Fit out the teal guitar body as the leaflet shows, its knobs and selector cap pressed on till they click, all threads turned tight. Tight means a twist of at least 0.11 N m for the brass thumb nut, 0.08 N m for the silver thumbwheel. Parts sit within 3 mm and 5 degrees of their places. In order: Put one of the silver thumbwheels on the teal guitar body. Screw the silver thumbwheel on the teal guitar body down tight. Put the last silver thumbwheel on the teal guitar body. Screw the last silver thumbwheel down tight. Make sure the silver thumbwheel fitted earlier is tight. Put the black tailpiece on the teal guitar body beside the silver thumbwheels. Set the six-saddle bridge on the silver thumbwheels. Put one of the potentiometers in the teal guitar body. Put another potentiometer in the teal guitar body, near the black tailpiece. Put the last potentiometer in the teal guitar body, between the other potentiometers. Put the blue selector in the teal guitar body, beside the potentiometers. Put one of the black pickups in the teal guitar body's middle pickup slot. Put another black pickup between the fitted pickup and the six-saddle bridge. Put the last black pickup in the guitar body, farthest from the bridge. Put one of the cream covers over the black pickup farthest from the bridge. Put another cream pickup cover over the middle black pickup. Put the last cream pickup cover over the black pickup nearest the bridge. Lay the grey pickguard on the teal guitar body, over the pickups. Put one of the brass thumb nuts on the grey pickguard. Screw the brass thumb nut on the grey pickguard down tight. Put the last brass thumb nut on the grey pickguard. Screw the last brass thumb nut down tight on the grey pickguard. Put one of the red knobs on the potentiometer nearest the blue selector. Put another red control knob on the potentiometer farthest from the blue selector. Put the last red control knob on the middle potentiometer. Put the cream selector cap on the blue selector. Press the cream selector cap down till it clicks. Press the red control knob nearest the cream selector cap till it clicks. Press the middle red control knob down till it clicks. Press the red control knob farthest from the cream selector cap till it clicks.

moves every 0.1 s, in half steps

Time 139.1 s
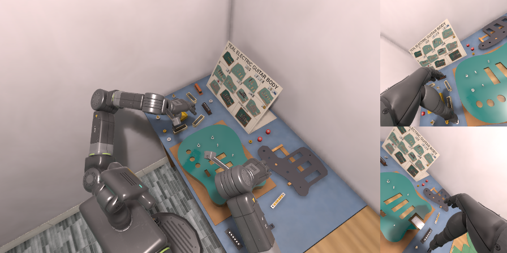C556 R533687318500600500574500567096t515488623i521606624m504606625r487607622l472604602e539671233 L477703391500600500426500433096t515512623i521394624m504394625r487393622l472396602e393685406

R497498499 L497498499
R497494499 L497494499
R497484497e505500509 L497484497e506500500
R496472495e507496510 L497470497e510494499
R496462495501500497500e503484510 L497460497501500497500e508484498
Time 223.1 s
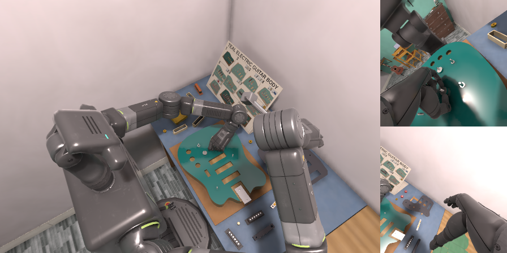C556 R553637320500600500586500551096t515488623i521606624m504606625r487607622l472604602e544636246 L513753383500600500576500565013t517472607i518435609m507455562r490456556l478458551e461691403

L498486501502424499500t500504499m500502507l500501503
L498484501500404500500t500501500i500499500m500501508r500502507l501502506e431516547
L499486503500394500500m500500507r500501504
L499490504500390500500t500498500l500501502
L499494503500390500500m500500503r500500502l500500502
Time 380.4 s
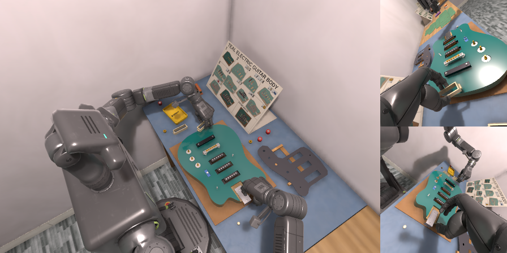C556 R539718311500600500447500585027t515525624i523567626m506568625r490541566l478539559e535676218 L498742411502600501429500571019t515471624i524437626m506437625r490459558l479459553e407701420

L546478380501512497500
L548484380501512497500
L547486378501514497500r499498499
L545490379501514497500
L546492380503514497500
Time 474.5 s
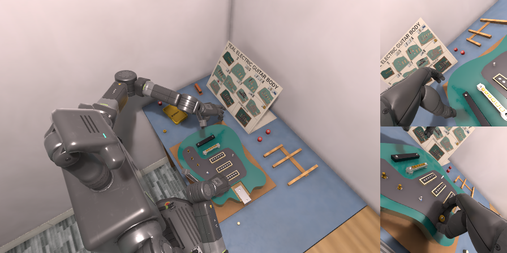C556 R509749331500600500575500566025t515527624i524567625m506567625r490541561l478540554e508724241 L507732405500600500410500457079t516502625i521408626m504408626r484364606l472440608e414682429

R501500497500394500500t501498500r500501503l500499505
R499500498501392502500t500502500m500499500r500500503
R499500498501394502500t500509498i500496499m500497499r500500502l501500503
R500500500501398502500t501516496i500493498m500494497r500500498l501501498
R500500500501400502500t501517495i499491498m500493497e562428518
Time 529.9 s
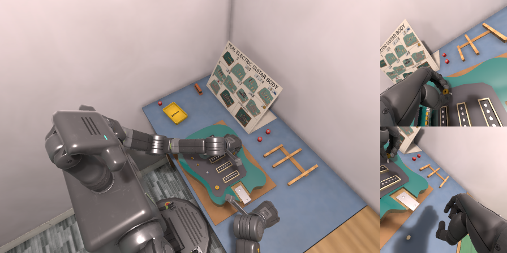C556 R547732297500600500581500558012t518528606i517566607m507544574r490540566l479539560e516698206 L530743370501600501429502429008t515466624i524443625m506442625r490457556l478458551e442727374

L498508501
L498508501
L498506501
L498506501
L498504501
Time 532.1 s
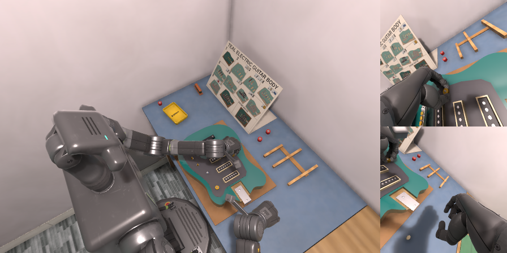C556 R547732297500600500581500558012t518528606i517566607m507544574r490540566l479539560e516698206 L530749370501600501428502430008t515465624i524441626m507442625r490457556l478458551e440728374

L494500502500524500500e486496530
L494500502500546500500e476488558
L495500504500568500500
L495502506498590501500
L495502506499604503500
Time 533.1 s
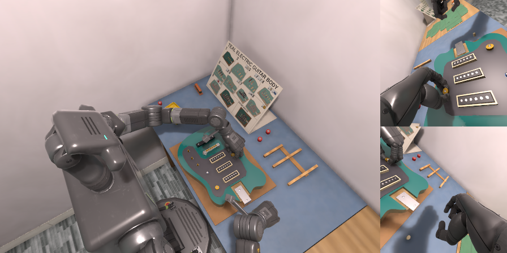C556 R547732297500600500581500558012t518528606i517566607m507544574r490540566l479539560e515698206 L530749370501600499432501573008t515465624i524441626m507442625r490457556l478458551e438711404

L500500506498610501500
L502500506500612500500
L501502504499612498500
L503500503499612498500
L503500503500610500500
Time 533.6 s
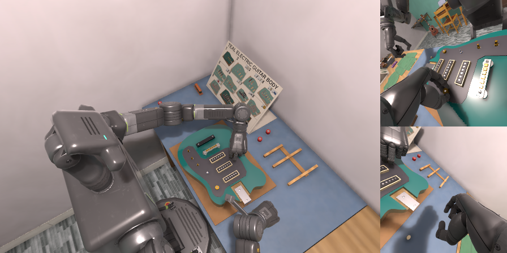C556 R547732297500600500581500558012t518528606i517566607m507544574r490540566l479539560e515698206 L530749370500600498516502599008t515465624i524441626m507442625r490457556l478458551e463697396

L503500501500592500500
L503500501500570500500
L501500502500540500500e538464461
hold
L501500504
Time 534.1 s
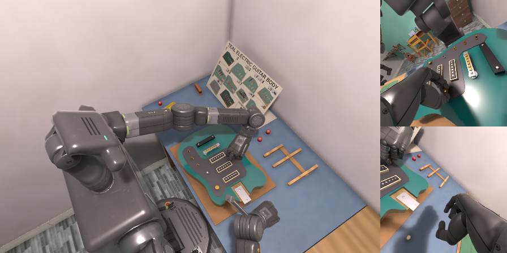C556 R547732297500600500581500558012t518528606i517566607m507544574r490540566l479539560e516698206 L531749370498600498564503577008t515465624i524441626m507442625r490457556l478458551e477686384

Lt499487496
hold
Lt500490497i498510496m499506497
Lt500496499i499504499m500502499
Lt501500500i500499500m500499500
Lt501501500i500499500
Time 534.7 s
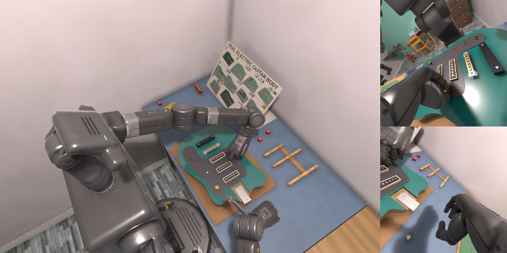C556 R547732297500600500581500558012t518528606i517566607m507544574r490540566l479539560e516698206 L531749370498600498564503577010t515465624i524440626m506441625r490457556l478458551e477686383

L501500502502496499500t500502500i500498500m500499500
L499500503502492499500t500503500i499499500m500498500e493498513
L499500503499486498500t500505500i499495499m500495499r500500501l500500501
L497498503499472498500t500504500m500494500r500500503l500502504
L496498501500452500500m500495500r500501503l500501503
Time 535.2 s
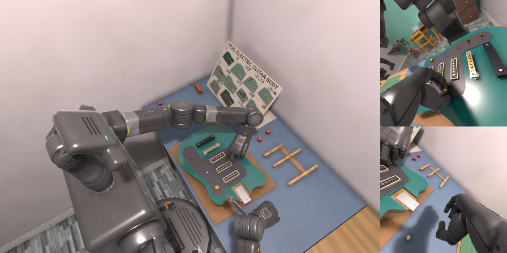C556 R547732297500600500581500558012t518528606i517566607m507544574r490540566l479539560e516698206 L531749370499600498557502582018t515469624i524435626m506437625r490457556l478458551e474687388

L494498500502426499500t500502500m500499500r500502507l500501504
L492498501502404499500i500501500r500501504
L491498499501396497500m500501500r500500504l501502504e398544576
L493498498501392497500r500500502l501502503
L495498497500396500500r500500502l501501503
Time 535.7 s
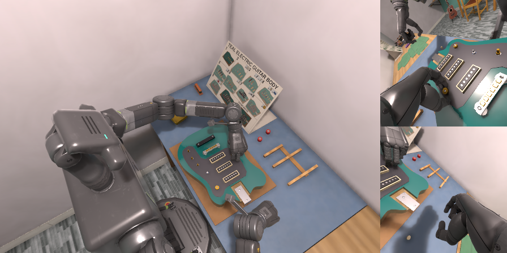C556 R547732298500600500581500558012t518528606i517566607m507544574r490540566l479539560e515697206 L530749370500600501473499596022t515472624i524434625m506434625r490459564l478461557e452698406

L497498497500400500500r500500502
L499498498499404498500r500501502
L497498499499404498500l500500501
L497498499500404500500
L499498498500404500500
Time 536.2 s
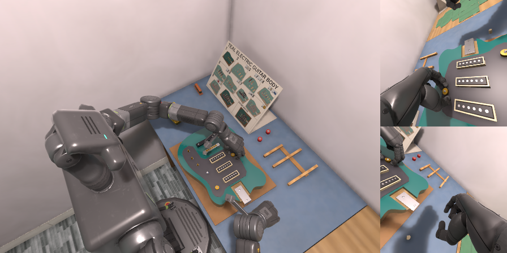C556 R547732298500600500581500558012t518528606i517566607m507544574r490540566l479539560e515697206 L530749370499600501408499539022t515472624i524434625m506434625r490460566l479461559e437705411

L500498500500402500500
L500498500500398500500
L500498500500392500500
L500500500502390499500
L499500503503396501500
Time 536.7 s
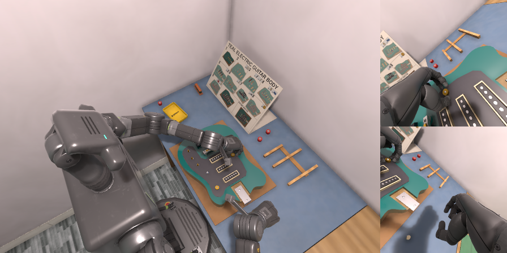C556 R547732297500600500581500558012t518528606i517566607m507544574r490540566l479539560e515698206 L530749370501600499415500448022t515472624i524434625m506434625r490460566l479461560e441717395

L498500501501418502500
L498500501501440502500
L496500501501470504500
L496500501501490502500
hold
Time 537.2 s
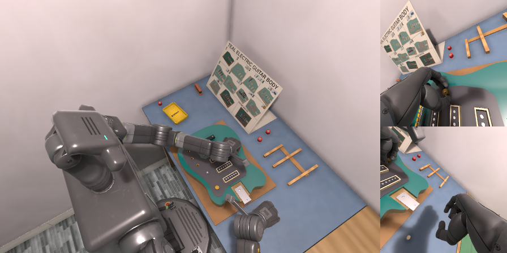C556 R547732297500600500581500558012t518528606i517566607m507544574r490540566l479539560e515698206 L530749370500600500446500416022t515472624i524434625m506434625r490460566l479461560e448720384

hold
L498500501501502502500t500498500i500504500m500504500
Lt500496500i500505500m500505500
L498498501500504500500i500505500m500505500
L498498501500506500500t500497500i500505500m500505500
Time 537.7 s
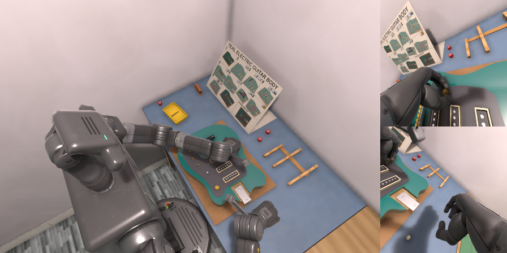C556 R547732297500600500581500558012t518528606i517566607m507544574r490540566l479539560e515698206 L530749370500600500445500416015t515469624i524439625m506439625r490460566l479461560e448720384

L498498501500510500500t500497500i500505500m500505500
L498498501500518500500t500497500i500505500m500505500
L498498501500534500500t500502501i500504500m500500499e481494533
L498498501499552498500t500495498i499503498m500503498r500500499
L498500501500576500500t501488496i498506497m499506497r500500497l501500498
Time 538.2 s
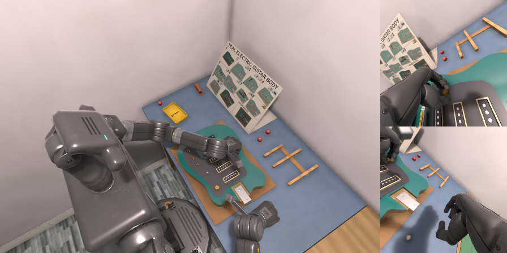C556 R547732297500600500581500558012t518528606i517566607m507544574r490540566l479539560e516698206 L530749370500600500426500433011t515469625i524443626m506441625r490460566l479461560e444719390

L498500501498596501500t501485495i498506497m499507497e457468577
L496498501498606501500t501485495i499507497m499507497r500500497l501500497
L496498501497608499500t501484495i499508497r500500497l501500497
L498498501497604499500t500485495m500507497r500500497
L498498501497596499500r500500497l500500498
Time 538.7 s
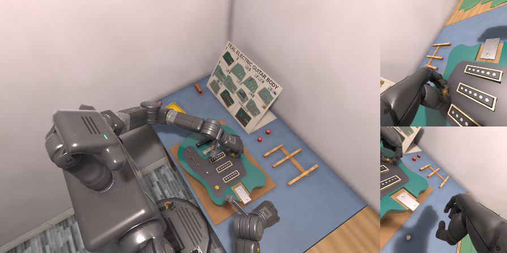C556 R547732298500600500581500558012t518528606i517566607m507544574r490540566l479539560e515698206 L530749370499600501402499520008t516466624i524443625m505443625r490460561l480461556e436708408

L498498501497592499500r500500497l500500498
L499496503498592501500e535456516
L498498501500592500500r500499497l500499498
L498498501500596500500
L496498501498602501500
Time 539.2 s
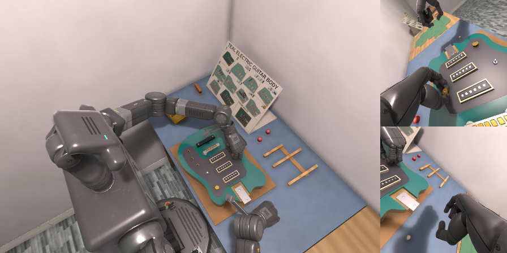C556 R547732297500600500581500558012t518528606i517566607m507544574r490540566l479539560e516698206 L530749370500600501451499587008t515466624i524443625m506443625r491459558l479460553e447698410

L498498501498606501500r499499499l500499499
L498498501500608500500e594460441
L496498501500608500500t500488496i498507498m500506498r499499499l500499499
L496498501500610500500t501486495i498508497m500507497r500499499l500499499
L496498501500608500500
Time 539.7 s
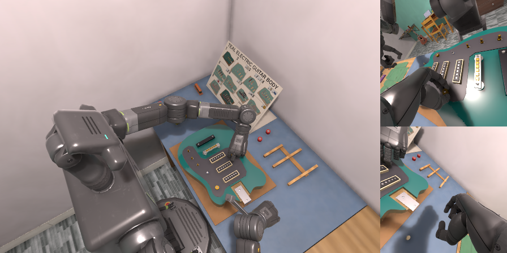C556 R547732298500600500581500558012t518528606i517566607m507544574r490540566l479539560e515698206 L530749370500600500546500589008t515466624i524443625m506443625r490458556l478459551e470689393

L496498501500602500500r500498499e571450406
L497496503500584500500t501485495
L497496503502560499500
L497496503502530499500t500488496i498506498m500504498
Lt500490497i498505498
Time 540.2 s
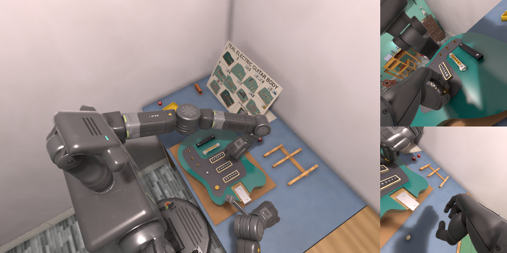C556 R547732297500600500581500558012t518528606i517566607m507544574r490540566l479539560e516698206 L530749370499600500591501542008t515466624i524443625m506443625r490457556l478458551e482681376

hold
Li499506498
Lt500493498i499504499m500503499
Lt500498500i500501500m500501500
Lt500501500i500499500m500499500
L496498501499498498500t500501500i500499500m500499500
L496498501499494498500t500502500i500498500m500498500
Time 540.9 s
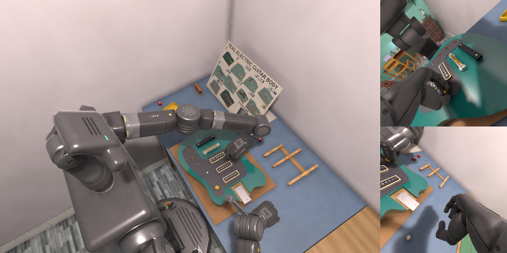C556 R547732297500600500581500558012t518528606i517566607m507544574r490540566l479539560e516698206 L530749370500600500590500543012t514468624i524441626m506441626r490457556l478458551e482681377

L496498501500490500500t500503500i500498500m500497500
L498498501500482500500t500504500i500496500m500496500
L498498501500466500500t500502499m500496499
L498498501500444500500t501500500i500496500m500496500r500501502l500501501e475504552
L496500501500416500500t501500500m500498500r500502504l500502504
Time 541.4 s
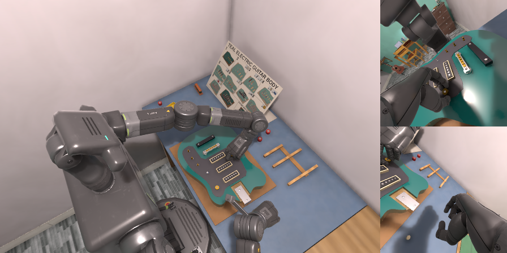C556 R547732297500600500581500558012t518528606i517566607m507544574r490540566l479539560e516698206 L530749370500600500580500560019t514471624i524437626m506436625r490457556l478458551e478682384

L496498501499396498500i500498500r500504505l501503504e427522607
L496498501499386498500m501500500r500502506l501501505
L496498499499384498500
L495498497497386499500r500499503l500500503
L497498499497390499500i500499500r500500502
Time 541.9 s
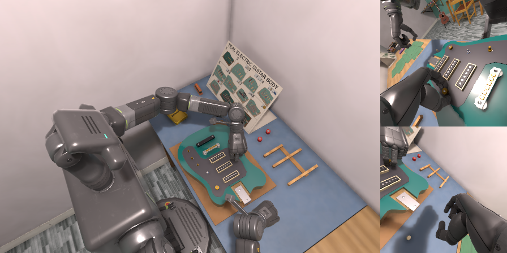C556 R547732298500600500581500558012t518528606i517566607m507544574r490540566l479539560e515697206 L530749370499600501485499599021t515471624i524435625m507435625r490460563l479461557e456689409

L499498498499400498500r500500502l500500502
L499498498499410498500r500500502
L497498497499414498500e452518520
L497498497499414498500e452554494
L497498499499414498500e459580471
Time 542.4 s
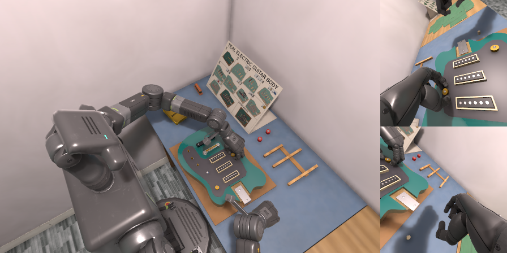C556 R547732298500600500581500558012t518528606i517566607m507544574r490540566l479539560e515698206 L530749370500600500416499554021t515471624i524435625m507435625r490460566l478461559e440695416

L499498503500410500500
L500500500500404500500
L502498499500406500500
L500498500500424500500
L499498503502448499500
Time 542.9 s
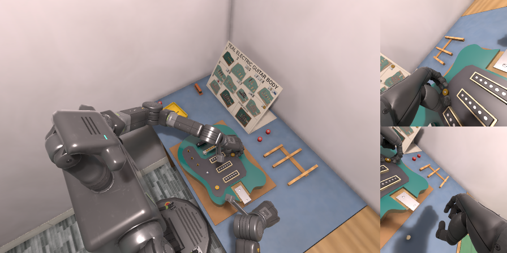C556 R547732297500600500581500558012t518528606i517566607m507544574r490540566l479539560e516698206 L530749369500600499402500482021t515471624i524435625m507435625r490460566l478461559e439710405

L499498503503474501500
hold
hold
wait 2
L498500501t500499501i500502500m500502500
L498500501500502500500t500497501i500505500m500505500
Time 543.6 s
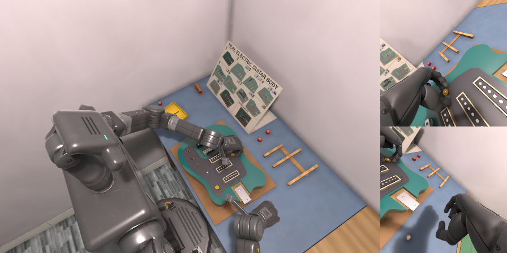C556 R547732297500600500581500558012t518528606i517566607m507544574r490540566l479539560e516698206 L530749370500600500406500466021t515471624i524435625m507435625r490460566l478461559e440711403

Lt500496500
L496498501500504500500t500495500i500505500m500505500
L498498501500510500500t500495500i500505500m500505500
L499498503500520500500t499500500i500505500m500501500
L499498503500534500500t500501500i500506500
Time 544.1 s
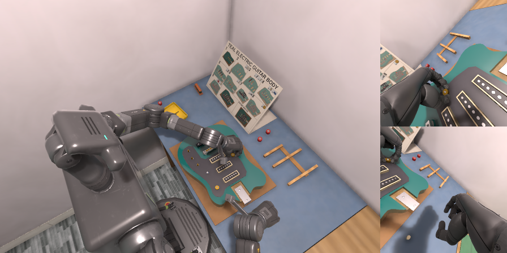C556 R547732297500600500581500558012t518528606i517566607m507544574r490540566l479539560e516698206 L530749370500600500403500474012t515468625i524442626m507441626r490460566l478461559e439710405

L496500501498550501500t500494498i499502499m500503498
L496500501498572501500t501486496i499504498m499506498r500500498l501500499
L496500501500588500500t501480494i498507497m499509497r500500497l501500497
L497498503499592498500t501481494i498509497m499509497
L499498503497590499500t500482494r500500497e520452523
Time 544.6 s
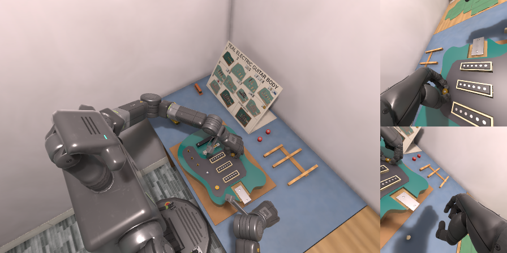C556 R547732298500600500581500558012t518528606i517566607m507544574r490540566l479539560e515698206 L530749370499600501408499539008t517465624i524442626m506442625r490460563l479461557e438701413

L499498503498586501500t499483494i498509496m500508496r500500497l501500498
L498498501498588501500i498510496l501499498
L498498501498590501500t498484494r500500497l500499498
L498498501498596501500l500500498
L498498501500604500500r500499497l500500498
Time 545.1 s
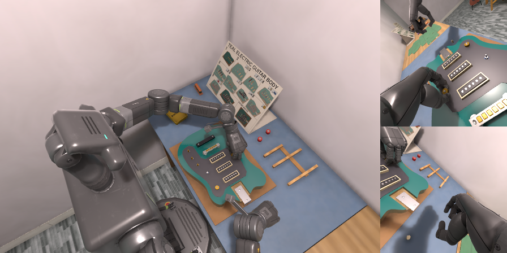C556 R547732297500600500581500558012t518528606i517566607m507544574r490540566l479539560e515698206 L530749370499600500458499591007t517465624i524442625m506442625r490460560l479460554e451695410

L498498501499606498500
L498498501499608498500e593458430
L496498501500608500500t497484495r499499498l500499499
L496498501502608499500
L496498501500606500500e576458396
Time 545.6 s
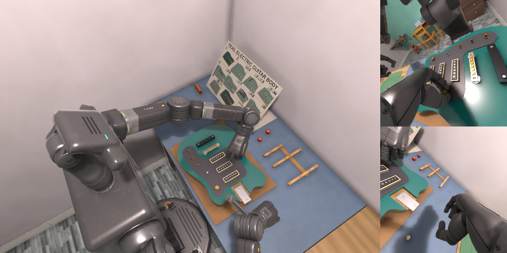C556 R547732297500600500581500558012t518528606i517566607m507544574r490540566l479539560e515698206 L530749370500600500560500580008t516466625i524443625m506442625r490458556l478459552e474685390

L496498501500604500500t498483494i498508497r500498499l500499499
L496498501502588499500
L496498501502568499500
L497498503502538499500
L497498503502514499500
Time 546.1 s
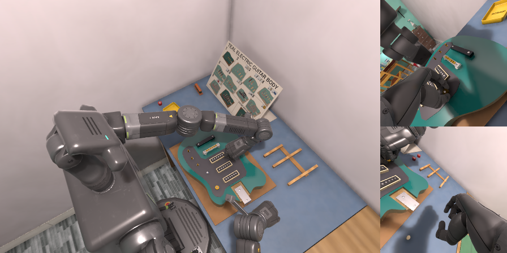C556 R547732297500600500581500558012t518528606i517566607m507544574r490540566l479539560e516698206 L530749370500600499597500523008t515466625i523443625m506442625r490457556l478458551e483680374

hold
L496498501
Lt499488496i499506498m500505498
Lt499496499i500502499m500502499
Lt500501500i500499500m500499500
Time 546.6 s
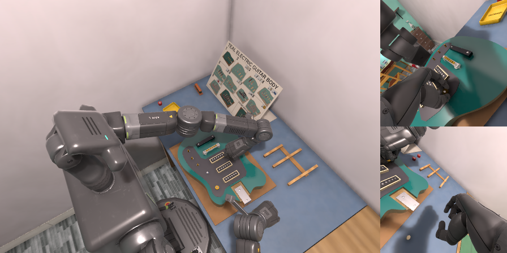C556 R547732297500600500581500558012t518528606i517566607m507544574r490540566l479539560e516698206 L530749370500600500598500522009t515466625i524442625m506442625r490457556l478458551e483680373

L496498501500498500500t500501500i500499500m500499500
Lt500502500i500498500m500498500
L496498501500494500500t500502500i500498500m500498500
L496498501500486500500t500504500i500495500m500495500r500501501l500500501
L496498501500470500500i500495500m500495500r500502504l501502503
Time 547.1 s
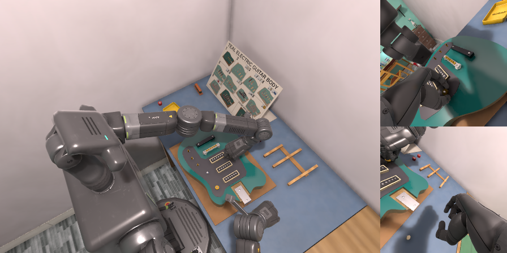C556 R547732297500600500581500558012t518528606i517566607m507544574r490540566l479539560e516698206 L530749370500600500597500526014t515469625i524440625m506439626r490457556l478458551e483680374

L496498499500452500500r500501503l501503504
L498500501499426498500i500498500r500502506l500501503e476508562
L498500501499406498500i500499500r500500504l500501502
L496498501500394500500r500501503l500500502
L498498501500392500500r500500502
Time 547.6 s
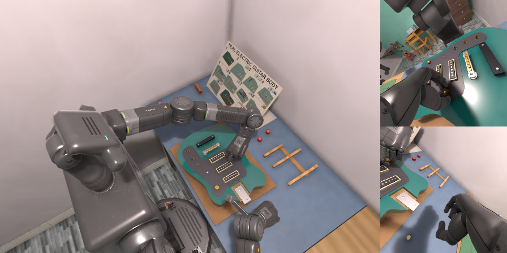C556 R547732298500600500581500558012t518528606i517566607m507544574r490540566l479539560e516698206 L530749370499600501555500583022t515472625i524435625m506435625r490459562l478461556e473684392

L498498501499392498500m501500500r500500502l501500502e413526597
L496498499499392498500r500500502
L493498498499392498500t503497499r500500502l500500502
L496498499499392498500l500500502
L497498499499400498500t501499500r500501501e431500547
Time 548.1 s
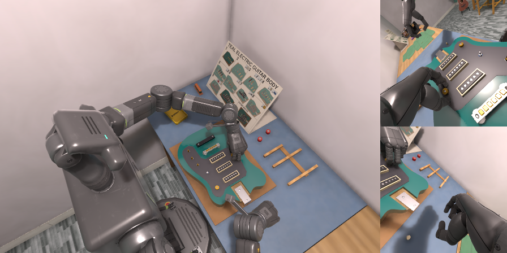C556 R547732297500600500581500558012t518528606i517566607m507544574r490540566l479539560e515698206 L530749370499600501460498592021t515471624i524435625m507435625r490459565l478461558e450690413

L497500497497410499500t500501500m499500500e445508530
L499498496497414499500e447540506
L499498496499412498500e452574482
L499498498501410497500e461594456
L499500503502402499500e477592440
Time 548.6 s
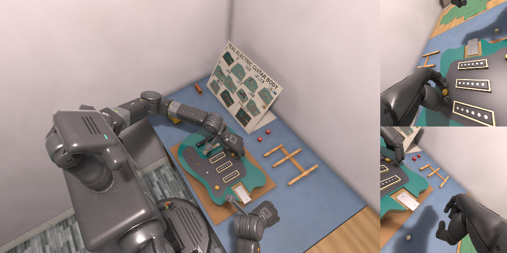C556 R547732298500600500581500558012t518528606i517566607m507544574r490540566l479539560e515698206 L530749369500600500406500533022t515472624i524435625m506435625r490460566l478461559e437703412

L499498503500398500500
L501498502500412500500
L500498500502434499500
L498500501503464501500
hold
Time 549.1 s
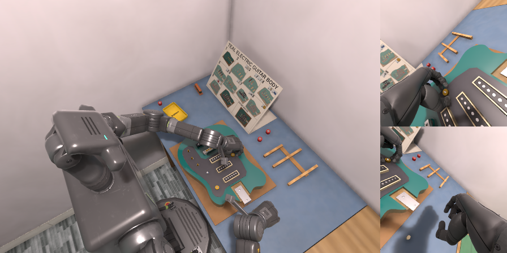C556 R547732297500600500581500558012t518528606i517566607m507544574r490540566l479539560e515698206 L530749369500600500406500466022t515472624i524435625m506435625r490460566l478461559e438715400

hold
hold
L498498501500500500500
L498498501t500497500i500503500m500503500
Lt500495500i500505500m500505500
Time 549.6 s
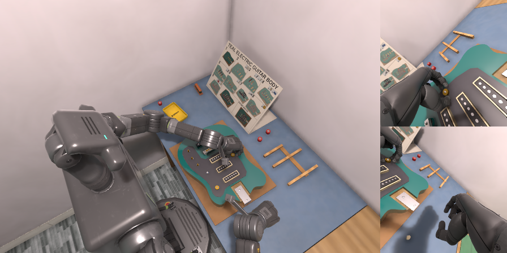C556 R547732297500600500581500558012t518528606i517566607m507544574r490540566l479539560e515698206 L530749370500600500406500466020t515471624i524436625m506436625r490460566l478461559e439715400

L498500501500502500500
L498500501500504500500t500496500i500505500m500505500
L499498503500506500500t500501500i500505500m500505500
L499498503500510500500i500505500m500505500
L498498501500518500500t500497499i500502499m500501499
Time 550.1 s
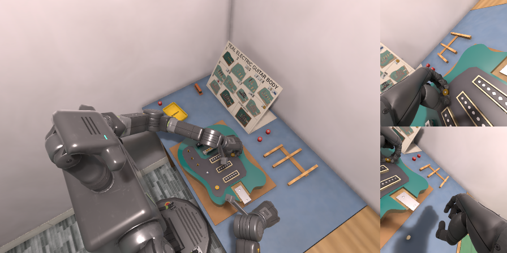C556 R547732297500600500581500558012t518528606i517566607m507544574r490540566l479539560e515698206 L530749370500600500404500472012t515470625i524442626m506442626r490460566l478461559e438714401

L496500501500534500500t501489497i499504498m500503498r500499499l500500499
L496500501498552501500t501483495i498506497m500506496r500500497l501500497
L496498501498572501500t501483494i498507497m500507496
L498498501500590500500t501485495i498508497r500500497
L498498501499596498500m500507497r500500497l501499498
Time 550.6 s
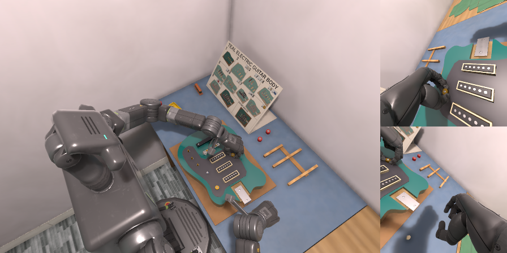C556 R547732298500600500581500558012t518528606i517566607m507544574r490540566l479539560e515698206 L530749370499600501405499533008t516466624i523442625m506442624r490460562l479461556e437707409

L498498501497594499500l500500498
L498498501498592501500t500486495r500500497l500500498
L498498501498592501500r500500497l500500498
L498498501500598500500
L498498501500604500500r500499498l500499498
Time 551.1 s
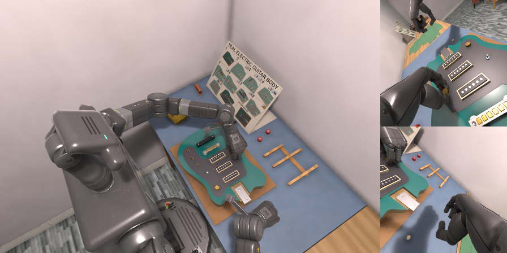C556 R547732297500600500581500558012t518528606i517566607m507544574r490540566l479539560e515698206 L530749370499600501464499593008t516465624i523442625m506442625r490460558l479460553e448698409

L498498501500610500500
L498498501500614500500e601450436
L498498501500614500500t499486495r499499499l500499499
L498498501500616500500
L496498501500612500500e584450396
